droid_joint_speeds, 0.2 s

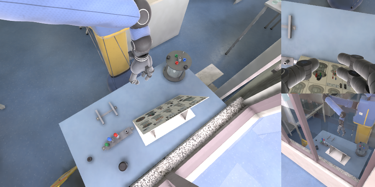R joints 123 36 -116 121 -71 20 76, 648 -157 306, -1 1 -100, -10 100 1, 34, tips 0 -29 177, 15 27 178, -15 27 178. Torso joints 789. Base. Camera 962 -373 922, -35 24 -90, 55 83 0

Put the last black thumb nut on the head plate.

[0.07, 0.30, -0.24, -0.14, -0.03, -0.03, -1.29, 0.78, 0.000, 0.000, 0.000, 0.000, 0.000, 0.000, 0.000, 0.000, 0.000, -0.003, 0.000, 0.000, 0.00]
